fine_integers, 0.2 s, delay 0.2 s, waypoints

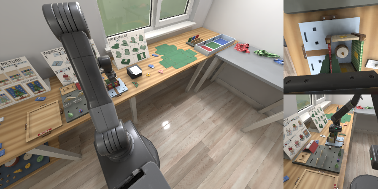R 529 -157 67, 0 0 -100, 100 0 0, 4. Base. Camera -106 -41 706, 51 -33 -80, -54 -84 0
52946,-15721,6731,-22213,-22214,-36,393,0,0,0

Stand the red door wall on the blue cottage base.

52948,-15719,6749,-22214,-22134,-74,1493,1,-15,-9
